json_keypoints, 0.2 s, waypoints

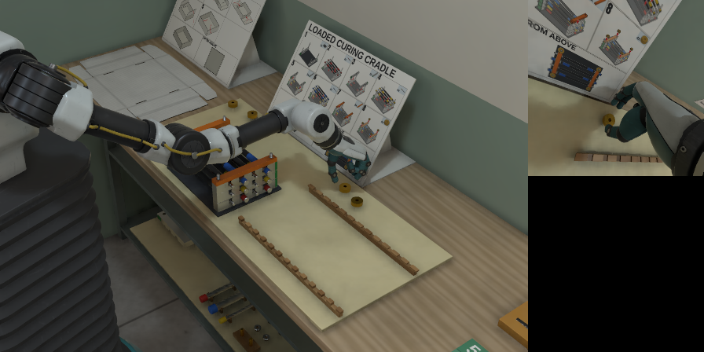R 644 -466 54, 0 0 -100, 87 -49 0, 41, tips 15 18 124, 24 74 126, 7 74 126, -10 41 66, -22 39 59. Base. Camera -617 -1262 1138, 62 52 -59, 64 -77 0
{"arm": {"points": [643.2, -465.9, 174.1, 617.2, -451.0, 54.0, 670.3, -481.0, 54.3], "thumb": [14.6, 18.5, 124.4], "index": [23.6, 74.5, 125.5], "middle": [6.6, 74.4, 125.6], "ring": [-9.7, 40.5, 66.4], "little": [-21.5, 39.5, 59.1]}, "base": [0.0, 0.0, 0.000]}

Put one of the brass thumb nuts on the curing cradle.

{"arm": {"points": [639.5, -468.6, 170.8, 613.1, -453.9, 50.8, 666.0, -484.1, 50.9], "thumb": [14.7, 18.3, 124.4], "ring": [-9.7, 40.5, 66.5], "little": [-21.7, 39.6, 59.1]}, "base": [0.1, -0.1, 0.000]}
